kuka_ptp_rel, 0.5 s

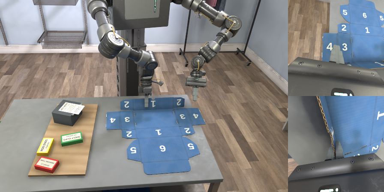R joints 69 3 -117 92 -66 -39 103, 443 -63 34, 29 -6 -96, 94 -19 30, 3. L joints 64 42 -108 106 -10 -43 96, 551 188 104, 62 -28 -74, -39 -92 3, 0. Torso joints 798. Base. Camera 1484 -458 876, -77 28 -57, 32 95 4

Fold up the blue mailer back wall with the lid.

R: PTP_REL {A1 1.80, A2 2.53, A3 -1.90, A4 11.44, A5 1.67, A6 -5.87, A7 0.16}
R: GRIP(0.1)
L: PTP_REL {A1 -4.51, A2 -2.05, A3 -1.94, A4 -32.23, A5 16.13, A6 53.37, A7 -21.52}
SET_torso({t1 1.0})
